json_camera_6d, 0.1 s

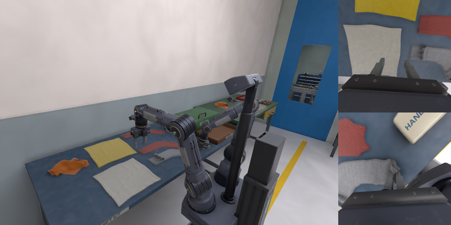R 201 302 1309, -26 90 35, 96 29 -4, 7. L -177 192 1078, -12 91 39, 71 -20 68, 56. Base. Camera 1523, 6 -94 -33
{"right": {"position": [0.201, 0.302, 1.309], "rotation": [0.139, -0.323, 0.936, 0.956, 0.291, -0.041], "gripper": 0.007}, "left": {"position": [-0.177, 0.192, 1.078], "rotation": [-0.696, -0.354, 0.625, 0.709, -0.199, 0.676], "gripper": 0.056}, "base": [0.000, 0.000, 0.000]}

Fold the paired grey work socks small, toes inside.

{"right": {"position": [0.199, 0.303, 1.310], "rotation": [0.139, -0.322, 0.936, 0.956, 0.290, -0.042], "gripper": 0.002}, "left": {"position": [-0.177, 0.192, 1.079], "rotation": [-0.696, -0.354, 0.625, 0.709, -0.199, 0.676], "gripper": 0.056}, "base": [0.000, 0.000, 0.000]}
